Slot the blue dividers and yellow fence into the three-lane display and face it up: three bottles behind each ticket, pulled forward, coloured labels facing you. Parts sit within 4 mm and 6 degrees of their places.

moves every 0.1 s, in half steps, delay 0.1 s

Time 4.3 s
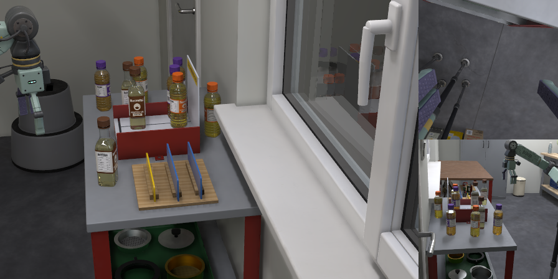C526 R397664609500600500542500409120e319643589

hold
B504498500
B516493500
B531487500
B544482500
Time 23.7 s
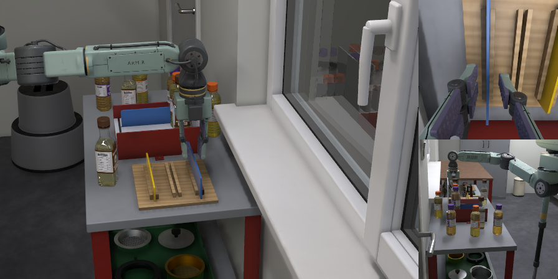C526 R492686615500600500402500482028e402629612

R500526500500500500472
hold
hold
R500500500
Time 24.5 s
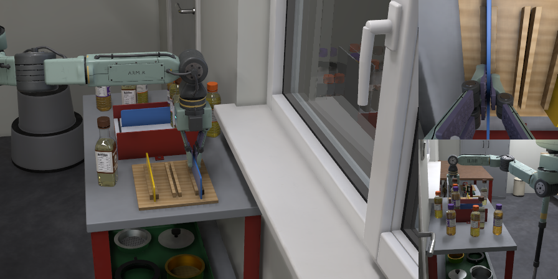C526 R492691615500600500402500482003e402632611

R500490500
R496478501500498500500e495482503
R491468503500492500500
R474456509500472500500
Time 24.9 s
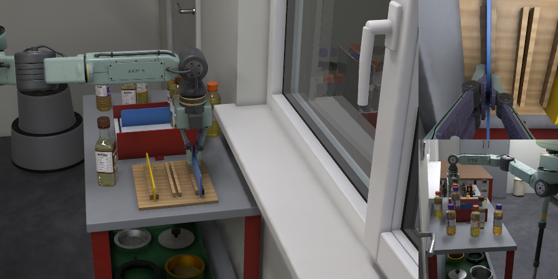C526 R492689615500600500402500481003e401630611

R453448519500448500500
R423444529500420500500e430466467
R396444540501396502500e411468461
R384452547501386502500e407478462
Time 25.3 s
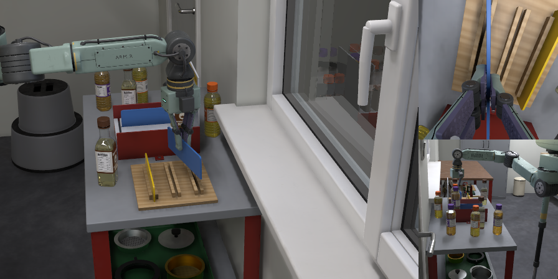C526 R482679618501600499414500449003e392624607

R382462553501384502500e410490465
R386474562501388502500e421502471
R393484575501394502500e436506477
R410494592501422504500
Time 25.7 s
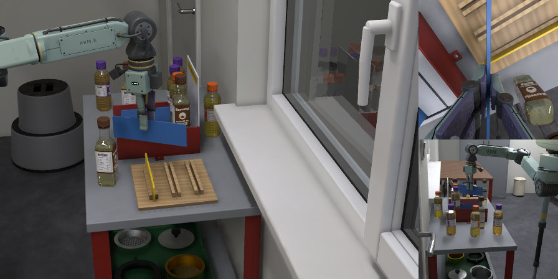C526 R459671629501600499477500403003e373621600

R431498607501450502500
R455504610501476502500e519494508
R480510605e537484517
R514522579e555490520
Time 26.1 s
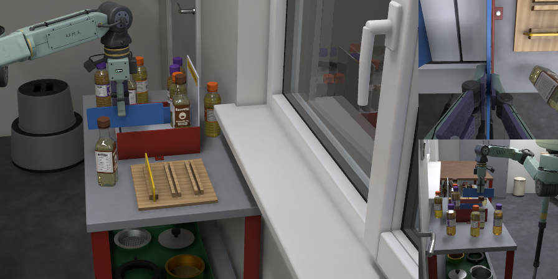C526 R444671649501600499518499402003e370621599

R544538555e565508519
R576550533e577520523
R589552522e579526528
R577540516e564520525
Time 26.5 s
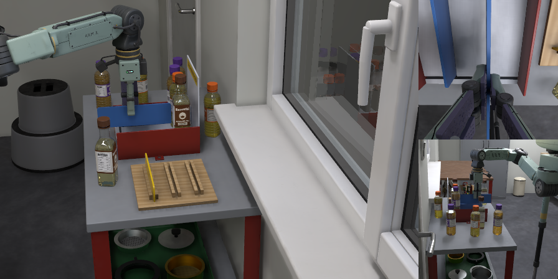C526 R451678661499600500518500402003e383622603

R552528509
R526512504
hold
hold
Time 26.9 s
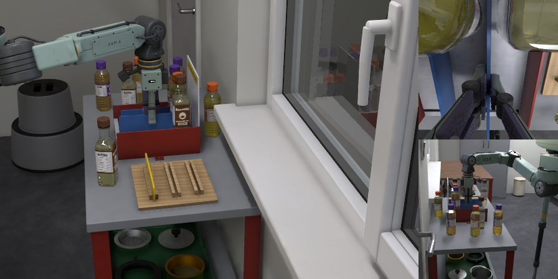C526 R463684664499600500518500402003e393625607

hold
R504496499
R508494500
R506500502
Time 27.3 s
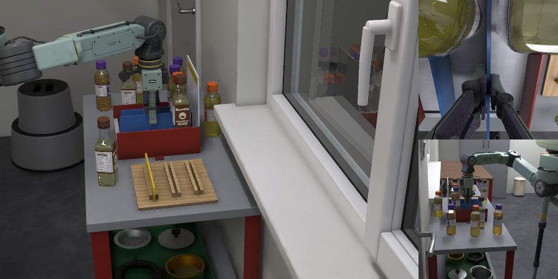C526 R463684664500600500518500402003e393625607

R501510502
R500516500
R500516500
R500512500
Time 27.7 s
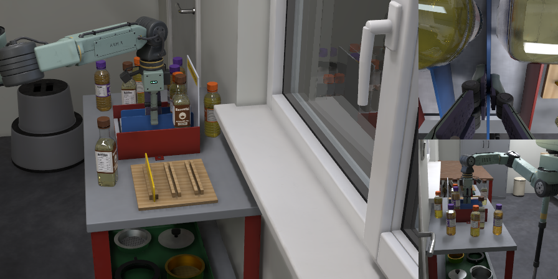C526 R464685664500600500518500402003e394626607

hold
hold
R500502500500500500512
hold
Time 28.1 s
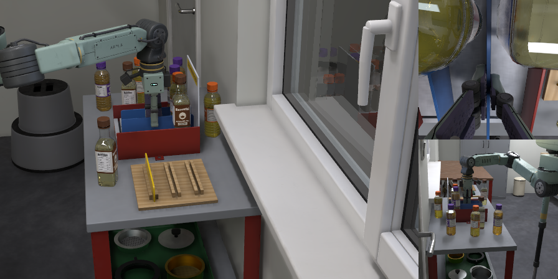C526 R464686664500600500518500402003e394627607

hold
hold
hold
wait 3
R500482500
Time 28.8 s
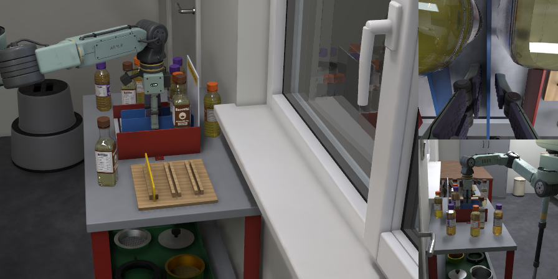C526 R464686664500600500518500402018e394627607

R500462500500496500500
R500450500500488500500e496476507
R501452498500476500510e496480505
R500470487500458500500e493498496
